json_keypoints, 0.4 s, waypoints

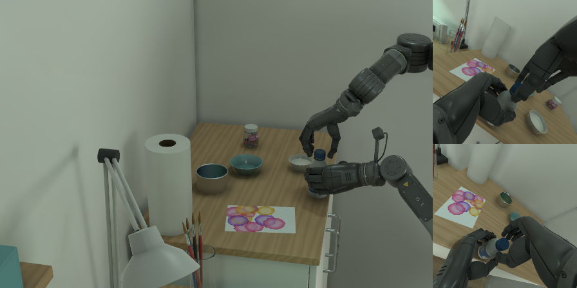R 568 -6 129, 1 0 -100, 100 -8 1, 39, tips 15 20 124, 21 73 125, 4 74 125, -12 74 122, -28 76 109. L 571 -2 76, 60 -71 -38, -77 -64 -3, 42, tips 15 -13 124, 20 -69 125, 4 -71 125, -12 -69 121, -28 -65 109. Camera 462 1699 972, 20 -88 -44, -98 -22 -1
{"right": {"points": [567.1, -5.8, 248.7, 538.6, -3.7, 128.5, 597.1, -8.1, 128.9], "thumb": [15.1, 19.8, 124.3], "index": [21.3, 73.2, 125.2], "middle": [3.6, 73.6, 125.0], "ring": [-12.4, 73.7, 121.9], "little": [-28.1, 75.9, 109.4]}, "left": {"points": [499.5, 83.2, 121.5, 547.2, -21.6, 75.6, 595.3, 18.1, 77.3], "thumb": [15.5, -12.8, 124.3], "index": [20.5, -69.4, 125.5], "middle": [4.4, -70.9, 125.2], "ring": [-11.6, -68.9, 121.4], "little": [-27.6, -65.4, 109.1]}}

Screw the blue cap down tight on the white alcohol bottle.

{"right": {"points": [568.0, -6.0, 248.8, 541.3, -3.5, 128.8, 595.1, -7.6, 128.9], "thumb": [15.1, 23.3, 124.3], "index": [21.3, 70.2, 125.2], "middle": [3.6, 70.1, 125.0], "ring": [-12.4, 69.2, 121.9], "little": [-27.1, 72.4, 109.4]}, "left": {"points": [499.7, 83.3, 120.4, 553.0, -16.9, 74.5, 589.8, 13.5, 75.7], "thumb": [15.2, -48.1, 115.3], "index": [19.8, -49.6, 119.5], "middle": [4.8, -58.7, 121.2], "ring": [-11.2, -63.2, 119.8], "little": [-27.5, -65.2, 109.1]}}
